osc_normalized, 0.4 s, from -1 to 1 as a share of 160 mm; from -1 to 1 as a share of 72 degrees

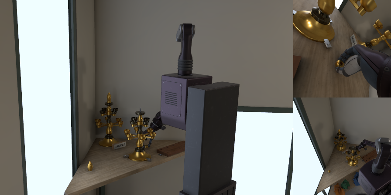R 542 -255 16, 0 0 -100, 50 86 0, 19, tips 13 25 104, 20 57 105, 6 56 105, -8 34 52, -17 34 47. Base. Camera -804 1033 704, 71 -68 -20, -69 -73 2

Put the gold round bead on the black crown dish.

[-0.005, 0.000, 0.356, 0.000, 0.000, 0.000, 0.89, 0.000, 0.000, 0.000, 0.000, 0.000, 0.000, 0.000, 0.000, 0.000, 0.001, 0.000, -0.016, -0.003, -0.003, -0.009, 0.000, 0.000, 0.000]
